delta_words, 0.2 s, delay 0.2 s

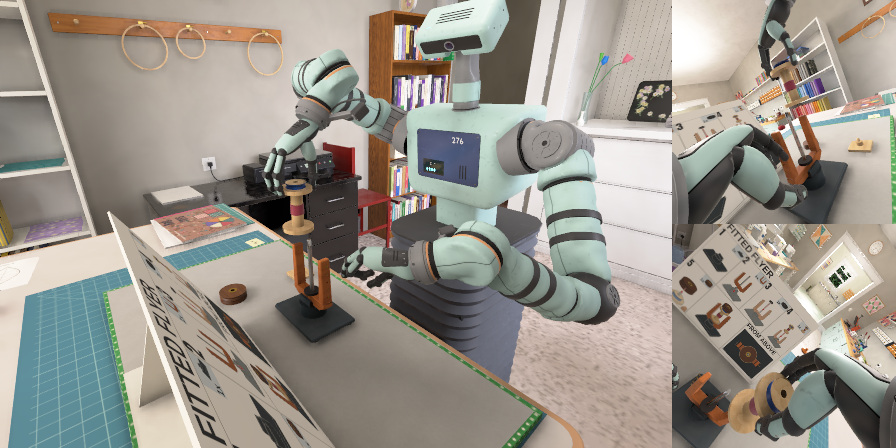R -77 161 586, 0 100 2, -80 1 -59, 52, tips 13 5 105, 18 70 106, 4 70 105. L 31 310 519, -42 78 46, 89 45 6, 23, tips 12 -15 104, 13 -64 105, 5 -36 62. Base. Camera 426, -1 37 93, 100 3 0

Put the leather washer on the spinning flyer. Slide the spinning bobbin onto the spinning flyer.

R right 9 down 1 near 15 tipaway 0 close 15t501516499i500491499m500494499 L left 7 down 1 near 10 tipaway 15 ccw 7 tipright 3 open 1t499500500i500500500m500500499 B500500500
